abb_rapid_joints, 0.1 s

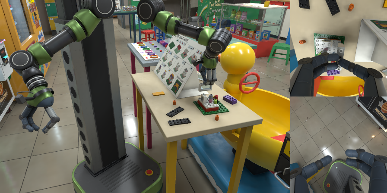R joints 94 -34 102 48 -81 33, 189 -381 120, 24 -34 -91, -86 -51 -4, 30, tips 0 -24 130, 12 23 131, -12 23 131. L joints 14 -3 81 -29 -108 -46, 350 344 112, -2 2 -100, -86 50 3, 0, tips 0 9 129, 12 -7 131, -12 -8 131. Torso joints 815. Base. Camera 861 -494 542, -67 58 -46, 67 74 -3
T_ROB_R: MoveAbsJ [93.7,-34.4,101.6,48.1,-81.0,32.8], vmax, fine, tool0;
T_ROB_R: g_MoveTo 29.6;
T_ROB_R: Set_thumb [0.0,-23.6,129.8];
T_ROB_R: Set_index [11.5,23.2,131.0];
T_ROB_R: Set_middle [-11.5,22.9,131.0];
T_ROB_L: MoveAbsJ [14.0,-2.9,81.1,-29.2,-108.1,-45.8], vmax, fine, tool0;
T_ROB_L: g_MoveTo 0.0;
T_ROB_L: Set_thumb [0.0,9.2,129.1];
T_ROB_L: Set_index [11.5,-7.4,130.6];
T_ROB_L: Set_middle [-11.5,-7.6,130.8];
Set_torso [815.5];
Set_base [0.0,0.0,0.0];

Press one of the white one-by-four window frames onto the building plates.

T_ROB_R: g_MoveTo 30.1;
T_ROB_R: Set_thumb [0.0,-23.7,129.8];
T_ROB_R: Set_index [11.5,23.3,130.9];
T_ROB_R: Set_middle [-11.5,23.3,131.3];
T_ROB_L: MoveAbsJ [14.1,-1.6,75.3,-28.6,-104.1,-43.7], vmax, fine, tool0;
T_ROB_L: Set_thumb [0.0,3.2,125.2];
T_ROB_L: Set_index [11.5,-3.4,128.6];
T_ROB_L: Set_middle [-11.5,-3.6,128.7];
